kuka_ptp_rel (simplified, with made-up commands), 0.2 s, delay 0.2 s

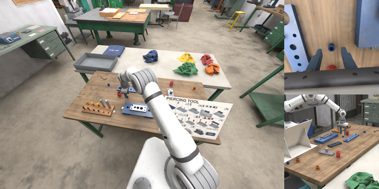R joints -55 60 70 0 51 130, 441 553 47, 0 -1 -100, -96 -27 1, 44. Torso joints 582. Base. Camera -8 182 766, 56 26 -78, 42 -91 0

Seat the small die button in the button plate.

PTP_REL {A1 0.00, A2 0.69, A3 -0.27, A4 0.00, A5 -0.40, A6 0.00}
